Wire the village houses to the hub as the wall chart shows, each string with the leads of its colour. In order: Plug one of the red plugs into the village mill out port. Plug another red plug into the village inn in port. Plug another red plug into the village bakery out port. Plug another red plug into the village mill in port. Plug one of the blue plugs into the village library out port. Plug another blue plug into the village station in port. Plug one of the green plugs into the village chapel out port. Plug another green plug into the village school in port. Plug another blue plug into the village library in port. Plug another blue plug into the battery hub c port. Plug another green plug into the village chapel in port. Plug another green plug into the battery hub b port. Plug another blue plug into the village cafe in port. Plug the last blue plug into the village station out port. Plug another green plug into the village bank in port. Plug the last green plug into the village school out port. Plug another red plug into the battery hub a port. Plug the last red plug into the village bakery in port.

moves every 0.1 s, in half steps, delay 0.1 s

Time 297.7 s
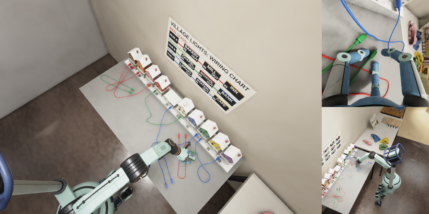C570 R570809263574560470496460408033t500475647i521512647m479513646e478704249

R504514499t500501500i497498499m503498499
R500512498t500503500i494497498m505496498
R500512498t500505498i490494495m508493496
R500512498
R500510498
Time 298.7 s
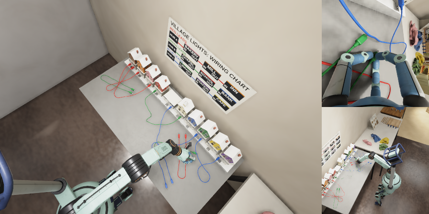C570 R572811263574560471496460408009t500486644i508504641m489508643e479706248

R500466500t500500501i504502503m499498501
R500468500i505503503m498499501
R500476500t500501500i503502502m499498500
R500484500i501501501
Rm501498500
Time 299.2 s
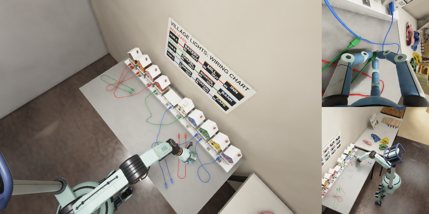C570 R572803263574560471496460408014t500484645i512506644m487508645e477700247

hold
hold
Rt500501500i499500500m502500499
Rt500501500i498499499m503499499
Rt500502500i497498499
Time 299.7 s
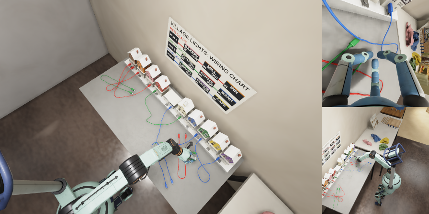C570 R572802263574560471496460408012t500486645i512507644m488506645e477699247

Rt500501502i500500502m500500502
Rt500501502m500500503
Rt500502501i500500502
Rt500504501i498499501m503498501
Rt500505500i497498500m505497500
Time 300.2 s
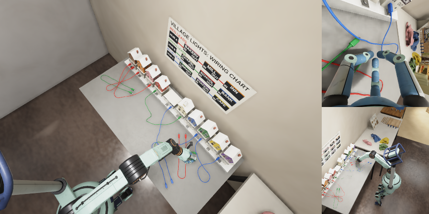C570 R572802263574560471496460408009t500488646i511506646m489506647e477699247

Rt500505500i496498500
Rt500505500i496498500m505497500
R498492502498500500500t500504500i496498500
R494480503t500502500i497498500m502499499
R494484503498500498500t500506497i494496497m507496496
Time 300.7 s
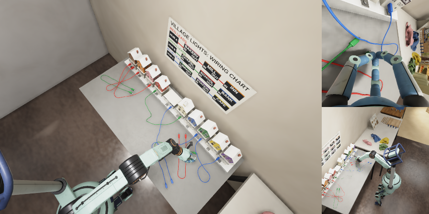C570 R571802263574560470496460409000t500493648i508505647m493504648e477699247

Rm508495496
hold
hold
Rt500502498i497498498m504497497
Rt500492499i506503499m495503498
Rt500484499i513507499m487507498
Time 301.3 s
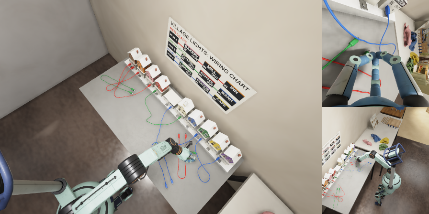C570 R571799263575559470496459409000t500493647i507504647m494504648e476698247

Rt500483500i514508500m485509499
hold
Rt500495500
hold
hold
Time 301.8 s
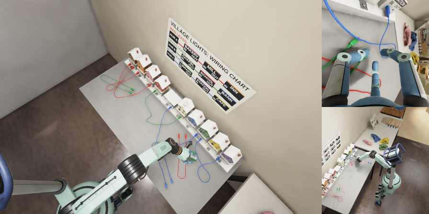C570 R571800263575559470496459409033t500475647i521512647m479512646e476698247

hold
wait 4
R487496508
R474494517502498502500
R471502521
R478510517
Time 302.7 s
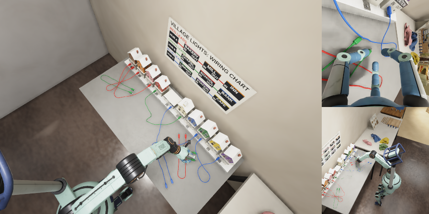C570 R567799265575560471497460409034t500475647i521512647m478513646e474696248

R493518511
R506518503
R506512499
R502506498
hold
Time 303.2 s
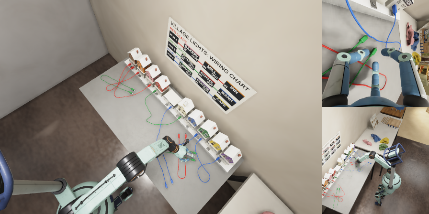C570 R566803267575560471497460409034t500475647i521512647m478513646e474698250

hold
hold
R510516485500494500500
R518530470500490500500
R524532473
R526526485t500501500i498499499
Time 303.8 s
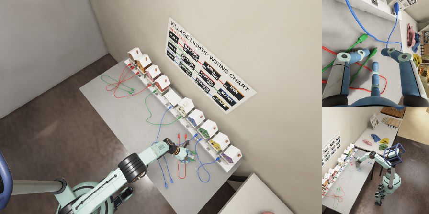C570 R568806264576560474500460409034t500475647i521512647m478513646e476700248

R519522494500498500500t500504499i494497498m505497499
R510516497t500504500i497498500m504498500
R502514498t500501500i497498499m502498499
R500514498t500503500i494496498m505496498
R500514498500500502500t500506498i489494495m509493496
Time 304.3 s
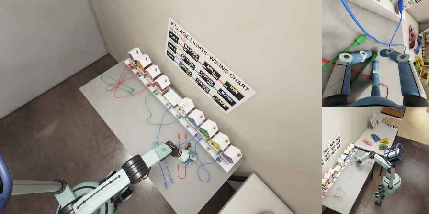C570 R572810262576560475501460408024t500481645i518510646m483512646e479704247

hold
R500510496i493496497
R500506496t500502500m504495498
R500502496
R500494496
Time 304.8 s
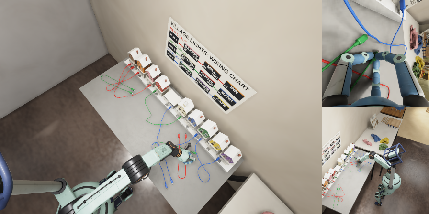C570 R572811263576560475502460408008t500487643i507504641m488509644e479705247

R500482498i499499500m505494497
R500472500i500500501m503495498
R498468500t500501500i503502502m499498500
R498468500t500500501i505503503m498498501
R500476500
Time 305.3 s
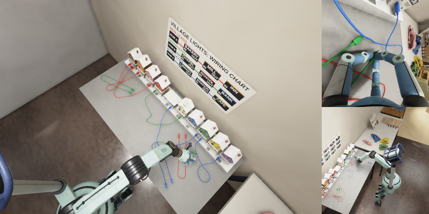C570 R572806262576560475502460408008t500486644i507504642m489508644e478701246

R500484500t500501500i502501501m500498500
R500492500t500502499m502498499
Ri499500500m503499499
hold
hold
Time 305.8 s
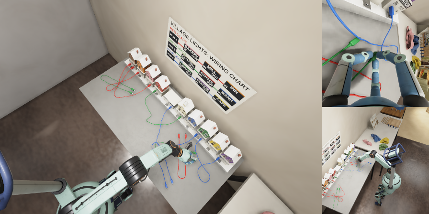C570 R572802262576560475502460408012t500485645i510506644m487508645e477698246

R500498500
R496486501498500498500t500505498i496498498m505496497
R491472505497502496500t500508497i492495496m509493496
R485456508495502495500m509493495
R480438512493502493500t500507497
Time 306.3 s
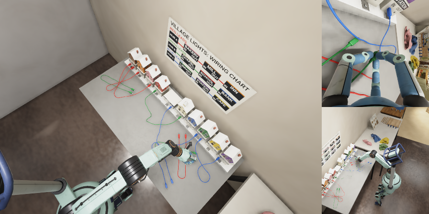C570 R571799262577559474501459409008t500487645i507504643m489509645e476696246

R474422515491502491500t500510495i495497497m511490493
R472410517489502489500t500512494i493496496m513489491
R470404516489502491500t500514493i491495494m516487489
R468402516491502491500t500516491i489493492m518486487
R468402518493502491500t500517489i487492490m521484484
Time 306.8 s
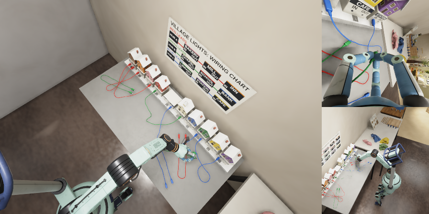C570 R565777266581550469496452413004t500488645i504502641m489509645e467683246

R470404516493502491500t500518489i487492490m522483483
R470402516495500491500
R470400516497498494500m521483483
R468402516497498494500
R470402516497498494500t500516490i490494493m518484485
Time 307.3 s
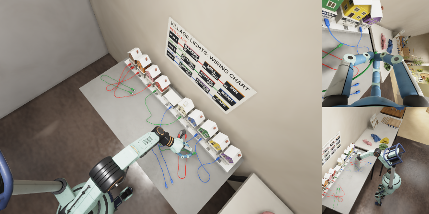C570 R556750271585542467492448415003t500488644i503502641m490508645e454669243

R470402516499498494500t500513493i494496496m515485489
R470402516501498494500t500512493i495497497m514486489
R470400516503496494500
R470400516503494494500i495497497
R470402516502494496500m514485489
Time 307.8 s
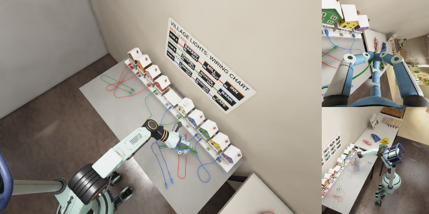C570 R548722276588537469492448415004t500488645i503502641m489508645e442658235

R470400516504494497500
R472400515507492495500
R474400511507492495500
R481398510507492495500t500513493i496498498
R485396508505490495500
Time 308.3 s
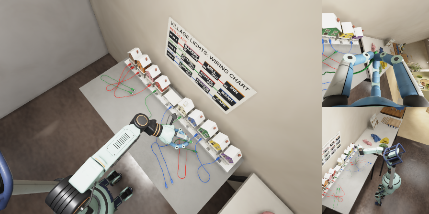C570 R540695280591534477496453412004t500488645i503502641m489508645e432650226

R489396505502486496500
R492396501502482496500
R494396499501480494500t500513492m513484488
R494394501497478492500
R496396501495478491500
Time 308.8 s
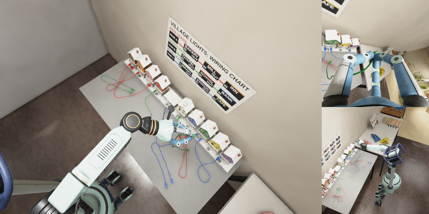C570 R537666282595531491506455411004t500488645i503502642m489508645e425646217

R496394500495478489500i497498498
R496394500496478485500
R494396501496480483500
R494398501498482482500t499515491i496498498m515483487
R494400503500484482500t499515491
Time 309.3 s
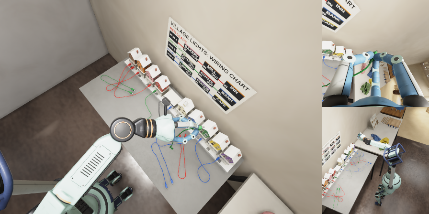C570 R536637282597520509519450416004t500487644i503502641m489508645e421644210

R488414513504486484500t499515491i497498498
R483434520506488487500t499515491
R486464514t499514492i499499500m514484488
R496488503t499514492
Rt499514492m514483488
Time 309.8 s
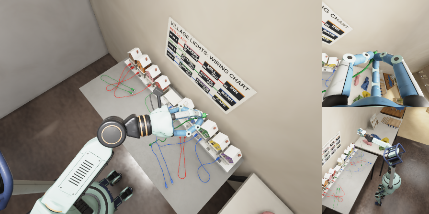C570 R532617286598508521522449417004t500487644i503502641m489508645e420644209

R502500500t499515492
Rt499515492
hold
hold
hold
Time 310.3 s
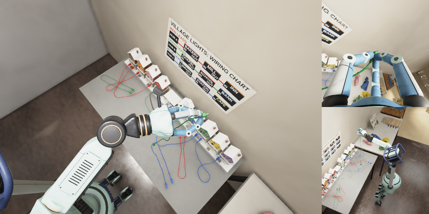C570 R533616286598508521522449417004t500487645i504502642m489508645e420644209

Rt499515491i499500500
hold
hold
hold
Rt499515491i500500501
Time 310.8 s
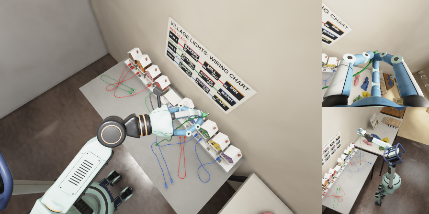C570 R533617286598508521522449417004t500488644i504502642m489508645e420644209

hold
hold
hold
hold
hold
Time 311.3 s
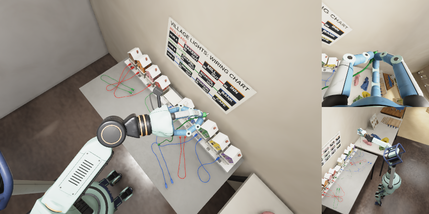C570 R533617286598508521522449417004t500488644i504502643m489508645e420644209

hold
R491504507500500502500
R480506516500500504500
R469510526499500508500
R459514535499500510500
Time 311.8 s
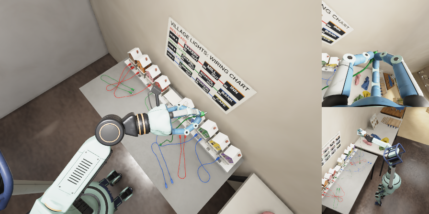C570 R531617287597509521523449417004t500488644i504502643m489508645e420644210

R448518546499500512500t499516491m514482487
R439520551500502514500
R435520554500502514500t499517490i499499499m515481486
R435522554498500514500t499519488i496497497m518480483
R435522556497500512500t499520487i494496496m520479481
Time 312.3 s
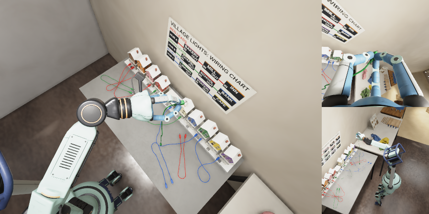C570 R516622300596520520527452417004t500488644i504502643m489508645e421645215

R435522556497500510500t499521486i493495495m521479480
R435522556499498510500t499521486
R435522554499498510500t499520488m521478480
R435524554499496508500
R435524554497496506500t499517489i497498498m518480483
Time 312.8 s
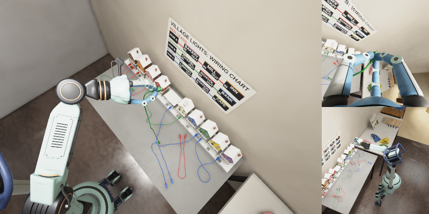C570 R497629315593530520533453418004t500488644i504502642m489508644e420648226

R435522554498494504500t499515491i500499500m516481485
R435526552498494504500t499515492i501500501m514481487
R442536541494494503500t499516491
R450548528490492501500t499516491
R460562511490494501500
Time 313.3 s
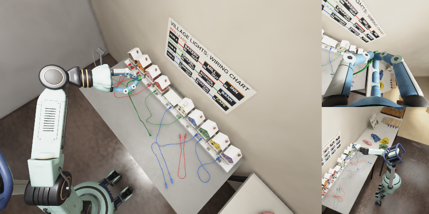C570 R479636329591534523538452421005t500488644i504502643m489508645e416650234

R468574496492498501500t499517490i499499500m515481486
R476588483496502501500t499519488i496498497m518480483
R481598475502504502500t499521487i494496496m520479481
R486600470508504503500t499522486i493496495m521478480
R486600468512504503500t499521486
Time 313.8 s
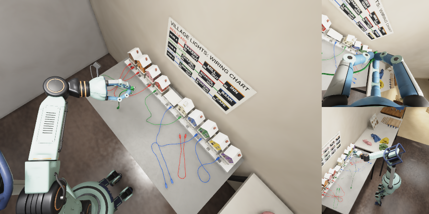C570 R471658327591535523539448424004t500488644i504502643m489508644e415647226

R484600470512504503500t499520487
R485600472510502503500t499519488i494496496m520478481
R491602475506500501500t499519488
R497600477500498500500
R510596487492498499500t499517489i497498498m518479483
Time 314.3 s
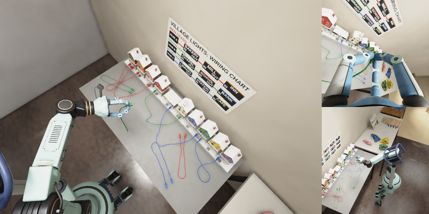C570 R467685319591533525538456419004t500488644i504502642m489508645e415645218

R523594497486498496500t499515491i501500500m515480485
R535592508484498496500t499514492i501500501m514482487
R544590516484498496500t499516491
R552590519485498494500t499518489i498499499m517480484
R556588519485498494500t499520488i495497497m519479482
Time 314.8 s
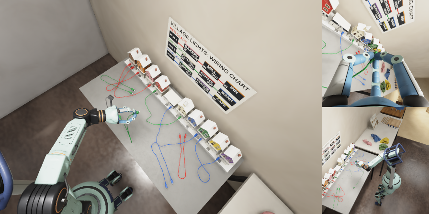C570 R474711319592533523538446425005t500488644i505503643m489508645e417648228

R556588519484496496500t499521486i493495495m521478479
R556588521486494498500t499521486
R556588521488492499500t499520487i494496496m521478480
R556586521488492499500t499519488m520479481
R556586521486490498500t499519488
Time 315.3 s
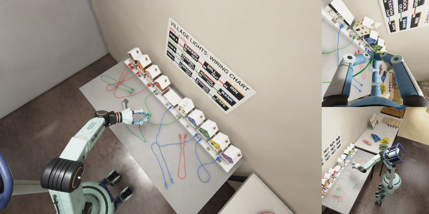C570 R490736324592532522539435435004t500488644i504502643m489508644e423657245

R556586521488490499500t499519488
R556586521488488501500t499519488m520478481
R556588521488486501500t499519488
R556586521488486501500t499520488
R556586521490486501500t499520488
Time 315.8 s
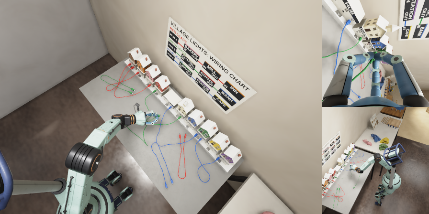C570 R505760330590535527544427447004t500488644i504502643m489508644e434671258

R556586521490484501500t499520488
R558588519490482501500t499520488i495497497
R558584521490482501500t499520488
R556582521490482501500t499520488
R553572525492484499500t499520488
